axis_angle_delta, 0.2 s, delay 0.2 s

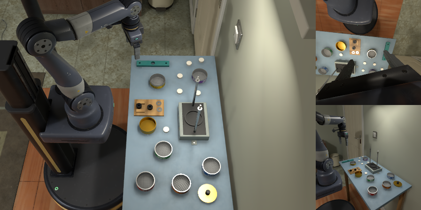R 282 167 304, 0 1 -100, -40 92 1, 90. Base. Camera 390 -737 1284, 0 54 -84, 100 1 1

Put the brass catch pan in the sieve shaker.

position: 2.0 -6.7 -6.9; rotation: -0.07 -0.02 1.00 10.0
base: 0.0 0.0 0.0
